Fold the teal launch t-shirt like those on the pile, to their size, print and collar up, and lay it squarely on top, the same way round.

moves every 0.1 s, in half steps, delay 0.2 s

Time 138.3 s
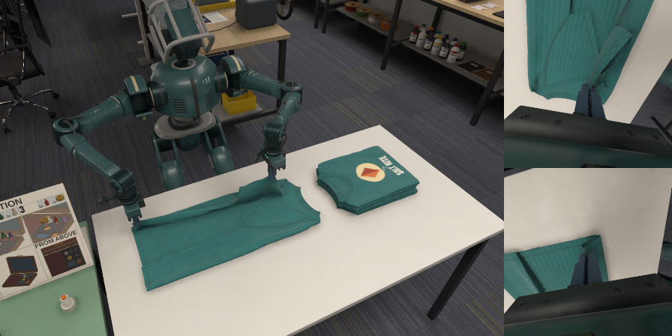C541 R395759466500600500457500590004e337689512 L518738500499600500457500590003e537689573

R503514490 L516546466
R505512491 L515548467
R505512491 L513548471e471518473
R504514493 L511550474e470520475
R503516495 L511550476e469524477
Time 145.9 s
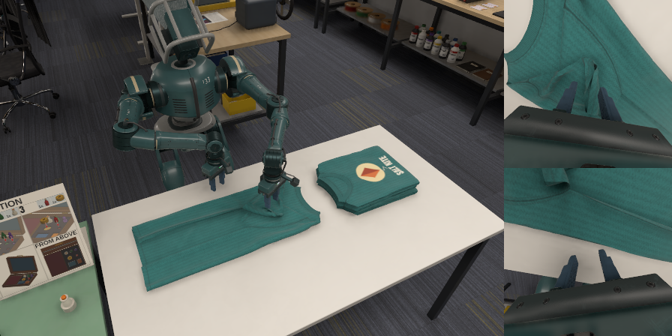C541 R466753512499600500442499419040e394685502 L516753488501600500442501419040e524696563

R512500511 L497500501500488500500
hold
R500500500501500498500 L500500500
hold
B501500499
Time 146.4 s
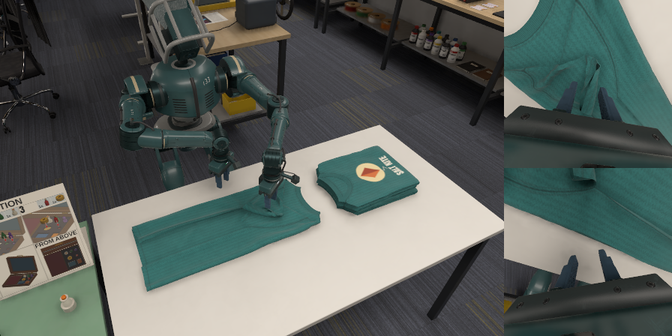C541 R470753515499600499451499413040e397686503 L516753488500600500452500412040e524696563

B505499490
B512496474
R499502497 B519494456
B524492444
B526491439
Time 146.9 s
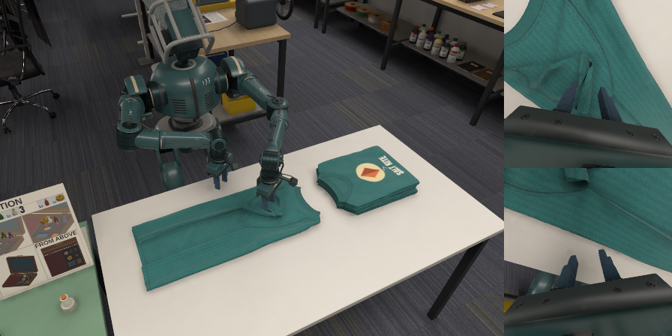C541 R465753510500600500447500415040e390686500 L510753480500600500447500415040e521696551

B526491440
B522493448
B516495463
B508498482
hold
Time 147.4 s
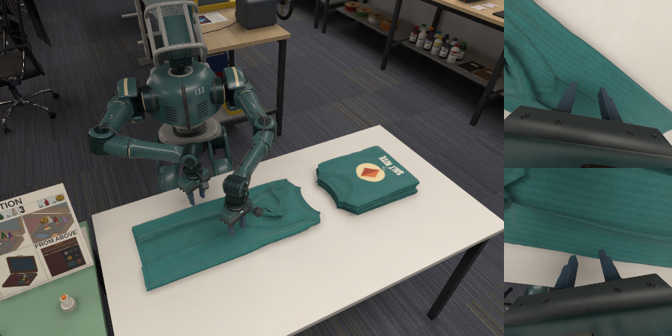C541 R444754489500600500430500428040e369686497 L481753451500600500431500428040e507696520

B500500500
B501499497
B502499495
B503499493
B503499492
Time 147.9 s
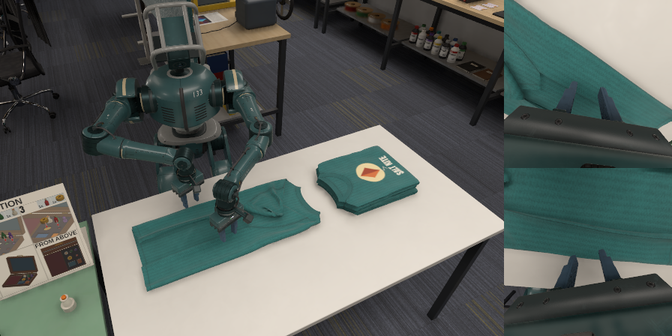C541 R441753487500600500429500430040e367686496 L477753448500600500429500430040e506696518

B504499491
B505499490
B506499488
B506498487
B506498486
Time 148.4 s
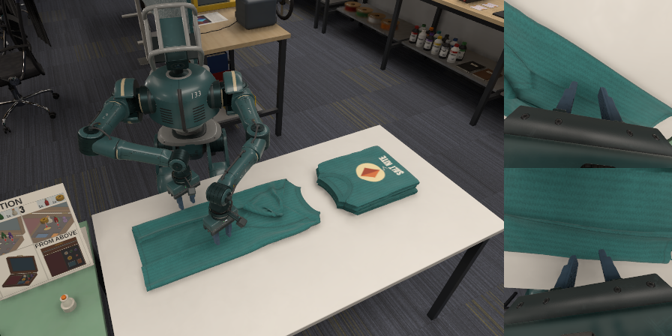C541 R437753485500600500426500432040e363686496 L472753445500600500427500432040e503696512

B506498485
B506498484
B507498484
B508498483
B508498483
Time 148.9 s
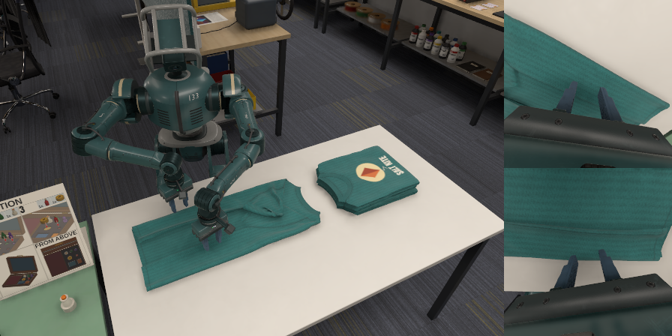C541 R430753481500600500423500437040e357686496 L463753439500600500423500436040e498696505

B507498483
B507498483
B508498482
B508498482
B508497482
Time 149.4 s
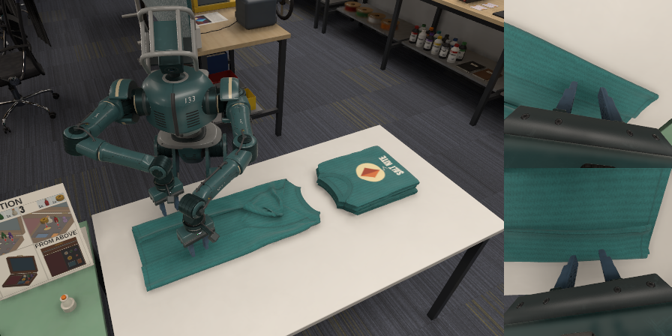C541 R423753477500600500419500442040e350686497 L452753433500600500419500441040e491696496

B507497483
B507498484
B507498484
B507498485
B506498486
